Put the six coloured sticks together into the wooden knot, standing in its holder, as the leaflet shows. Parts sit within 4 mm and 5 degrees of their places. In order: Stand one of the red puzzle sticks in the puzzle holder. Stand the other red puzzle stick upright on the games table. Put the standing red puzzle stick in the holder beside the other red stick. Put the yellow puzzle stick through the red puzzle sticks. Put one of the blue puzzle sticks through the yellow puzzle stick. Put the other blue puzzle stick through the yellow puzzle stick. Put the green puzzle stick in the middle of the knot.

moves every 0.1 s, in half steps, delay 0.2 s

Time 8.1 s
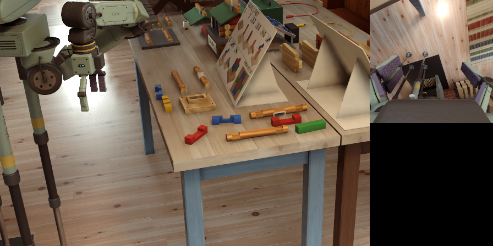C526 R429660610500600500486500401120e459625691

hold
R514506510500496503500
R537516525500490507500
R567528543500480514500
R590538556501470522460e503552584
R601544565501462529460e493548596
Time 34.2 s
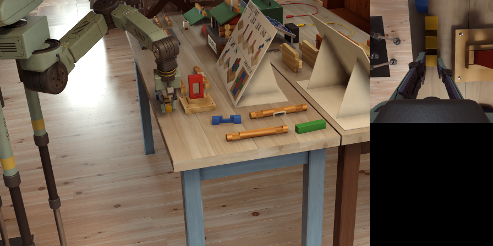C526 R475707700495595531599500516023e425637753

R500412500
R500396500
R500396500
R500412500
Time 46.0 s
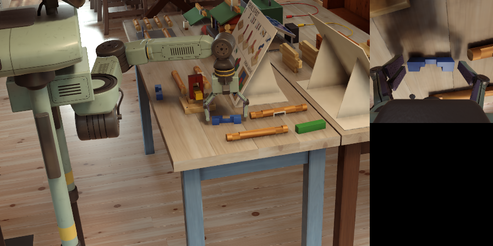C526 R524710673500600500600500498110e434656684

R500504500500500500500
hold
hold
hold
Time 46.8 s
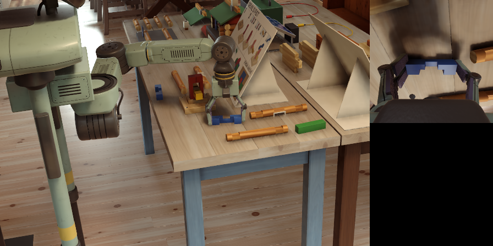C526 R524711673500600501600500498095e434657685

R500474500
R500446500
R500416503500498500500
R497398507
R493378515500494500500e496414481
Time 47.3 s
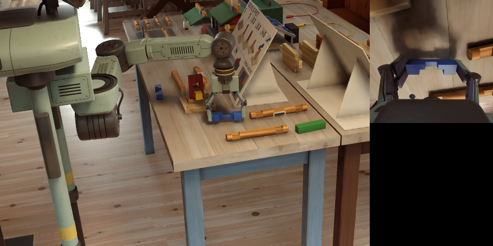C526 R524704673500600500600500499095e435652684

R485370528500492500500e491410477
R472376550500490500500
R461394572498490501500
R451428597498490501500
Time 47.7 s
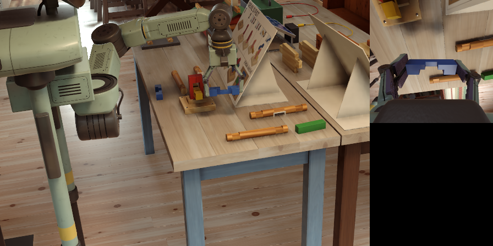C526 R521679677500600501600500503095e433636680

R442458611500490500500
R436494620501488502500
R436520620501488502500
R442556608501490502500
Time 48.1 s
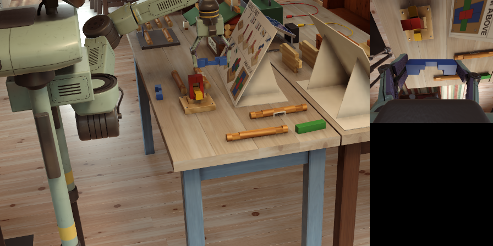C526 R511665697500600499599500510095e426634679

R452584591503492500500
R467604563503492500500
R482604533
R494584502500496500500
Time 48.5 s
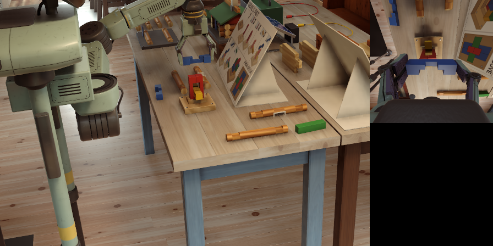C526 R499677718500600499599500517095e421642681

R503552483500498500500
R503524483
hold
hold
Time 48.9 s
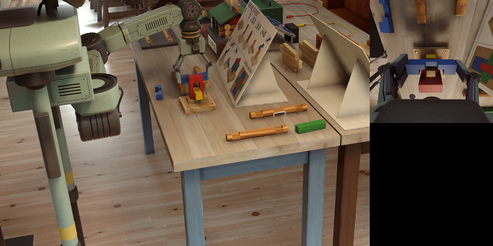C526 R498692718500600500598500519095e417648682

hold
R500502497
R500502493
R500502490
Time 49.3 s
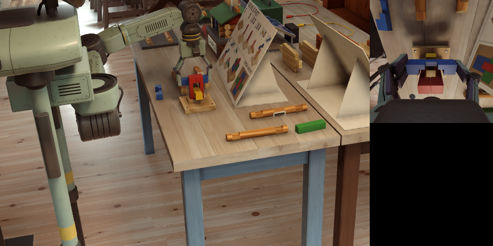C526 R498692717500600500598500519095e417649682

R502500489500500497500
R502500489
R500502490500500500500
R502502489
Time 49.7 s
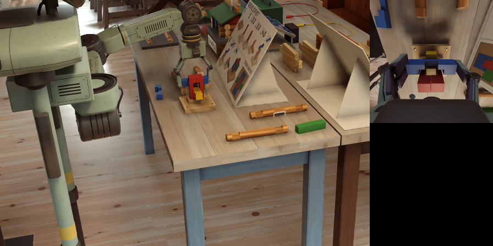C526 R498692715501600500598499519095e416649682

R502502489
R502502489
R501504494
R500508497
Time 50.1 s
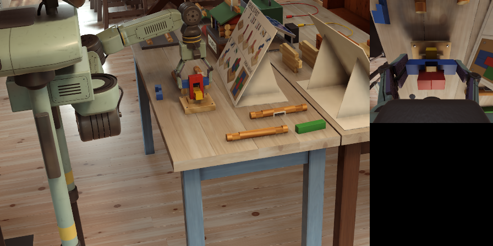C526 R499693713500600500598500519095e416649682

R500510500
R500510500
R500510500
R502510499
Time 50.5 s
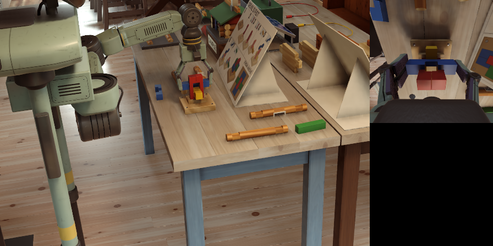C526 R499694713500600500598500519095e415650682

R502510499
R500506500500500500511
R500504500
hold
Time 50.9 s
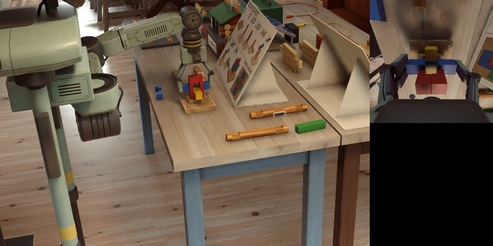C526 R499696712500600500598500519095e415651682

hold
hold
hold
hold
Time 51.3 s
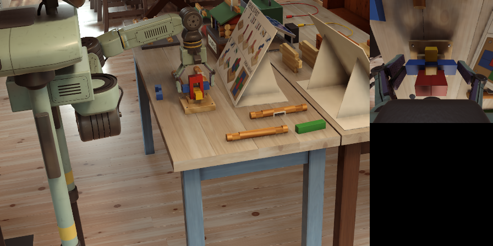C526 R499697712500600500598500519106e415651682

hold
R498474504
R497450510500498500503
R490442524500484500500
R482458540500468500500
R468474555500446500500
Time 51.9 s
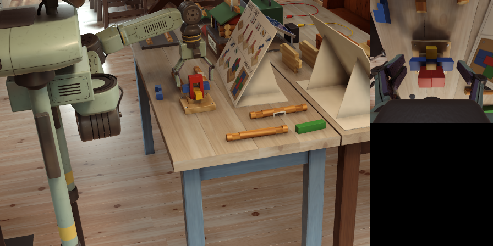C526 R498689715500600500597500523109e416647681

R456488559500430500500
R448502557500420500500
R448512547500420500500
R448520540501420502500
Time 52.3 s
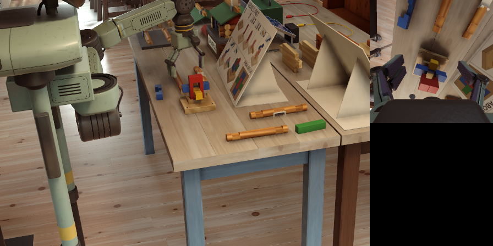C526 R490686726501600500576500565109e414644680

R445524537501420502500
R441530538501420502500
R440534536502422499500
R442536532500432500500
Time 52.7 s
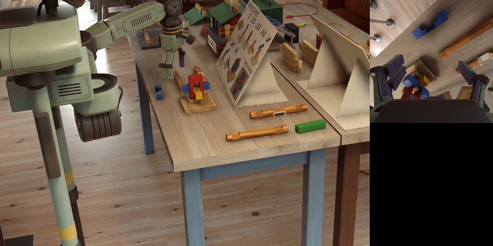C526 R478690734500600500529500596109e409645679

R449536524500448500500
R467540516500468500500
R486542508
R500528500
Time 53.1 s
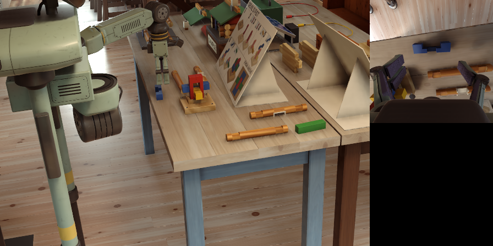C526 R468698739500600500490500600109e403648678

hold
R500500500
hold
R500502500
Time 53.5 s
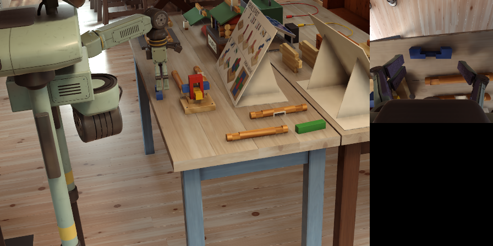C526 R468702739500600500490500599109e402650678

R499516498501500502500
R498532497
R499540498
R500534500498500501500
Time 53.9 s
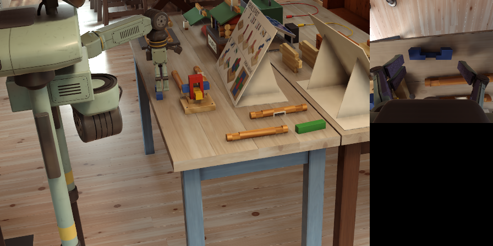C526 R467705739499600501490499599109e402651678

R500524500
R500512500500500500479
R500506500
hold
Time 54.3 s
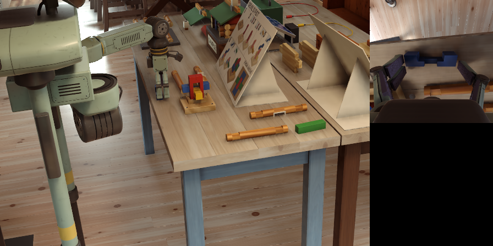C526 R468710739499600500490500599108e402654678

R500502500
hold
hold
R500476500500500500492
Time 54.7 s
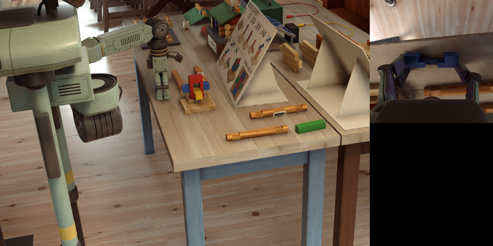C526 R467711739499600500490500599095e401654678

R500448500500502500500
R502418499500510500500
R504404495500520500500
R509388489500534500500
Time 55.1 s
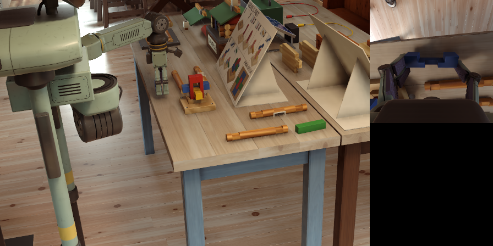C526 R467702739499600500492500600095e402650678

R516384478500544500500
R529386465500552500500
R540396449498558501500
R551422434498562501500
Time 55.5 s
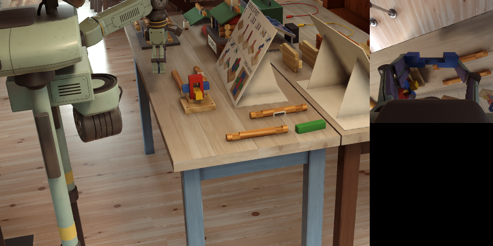C526 R471678735500600501522499598095e406639676

R561444420498564501500
R566472411500562500500
R570492408499562498500
R570514408497560500500
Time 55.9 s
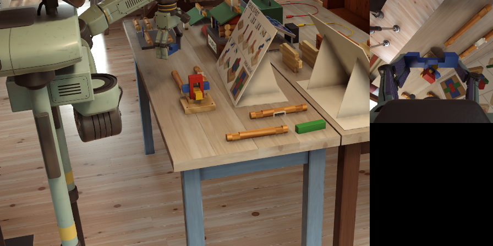C526 R483665719499600501563500578095e410633675

R571532407497560500500
R564560417498558501500
R552584431497556500500
R533596457497544500500e503532510
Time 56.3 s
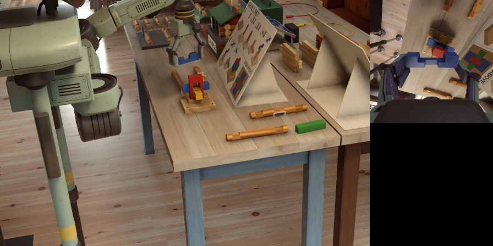C526 R497672700499600501590500544095e414637678

R518594477499534498500e495516503
R504570502499518498500
R497548517499508498500
R496522518
